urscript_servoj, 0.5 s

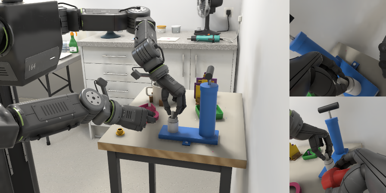R joints 56 59 -85 125 -164 29 -60, 462 -57 932, 3 81 -58, 100 -4 0, 33, tips 13 13 104, 20 58 105, 6 58 106, -8 36 47, -18 35 43. L joints 89 26 -103 102 49 -62 74, 544 7 927, 0 0 -100, -96 29 0, 7, tips 13 -28 104, 20 -49 105, 5 -46 105, -8 -35 49, -18 -34 45. Torso joints 727. Base. Camera 656 -796 1292, -23 91 -36, 97 23 -3
servoj([0.9833, 1.0228, -1.4798, 2.1804, -2.8646, 0.4997, -1.0429]) # right
rq_move(152) # right
set_thumb([0.013, 0.013, 0.104]) # right
set_index([0.020, 0.058, 0.105]) # right
set_middle([0.006, 0.058, 0.106]) # right
set_ring([-0.008, 0.036, 0.047]) # right
set_little([-0.018, 0.035, 0.043]) # right
servoj([1.5516, 0.4452, -1.8059, 1.7777, 0.8588, -1.0741, 1.2885]) # left
rq_move(232) # left
set_thumb([0.013, -0.028, 0.104]) # left
set_index([0.020, -0.049, 0.105]) # left
set_middle([0.005, -0.046, 0.105]) # left
set_ring([-0.008, -0.035, 0.049]) # left
set_little([-0.018, -0.034, 0.045]) # left
set_torso([0.727])
set_base([0.000, 0.000, 0.0000])

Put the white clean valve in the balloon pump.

servoj([0.9827, 1.0229, -1.4793, 2.1807, -2.8657, 0.4998, -1.0425]) # right
rq_move(200) # right
set_thumb([0.016, 0.036, 0.099]) # right
set_index([0.018, 0.045, 0.102]) # right
set_middle([0.006, 0.049, 0.103]) # right
set_ring([-0.008, 0.035, 0.048]) # right
rq_move(176) # left
set_thumb([0.013, -0.020, 0.104]) # left
set_index([0.020, -0.058, 0.105]) # left
set_middle([0.005, -0.058, 0.105]) # left
set_ring([-0.008, -0.034, 0.053]) # left
set_little([-0.018, -0.034, 0.046]) # left
